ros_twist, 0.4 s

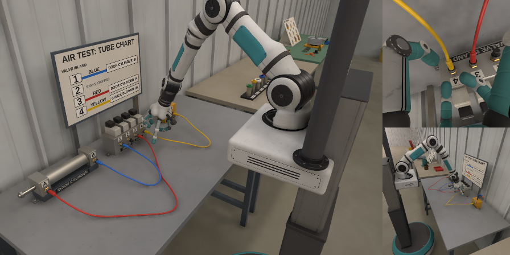R 662 -70 88, 36 7 -93, 89 28 36, 41, tips 0 -28 133, 113 -37 129, 17 23 133, -17 23 133, -113 -37 129. Base. Camera -104 882 771, 44 -75 -49, -85 -52 3

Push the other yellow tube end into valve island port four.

twist: {linear: {x: -0.175, y: 0.002, z: 0.096}, angular: {x: 0.00, y: 0.00, z: 0.00}}
gripper: {position: 0.059}
thumb: {thumb_x: 0.000, thumb_y: -0.014, thumb_z: 0.013}
index: {index_x: 0.000, index_y: 0.000, index_z: 0.000}
middle: {middle_x: 0.010, middle_y: 0.014, middle_z: 0.017}
ring: {ring_x: -0.012, ring_y: 0.014, ring_z: 0.016}
little: {little_x: 0.000, little_y: 0.000, little_z: 0.000}
cmd_vel: {linear: {x: 0.000, y: 0.000}, angular: {z: 0.000}}
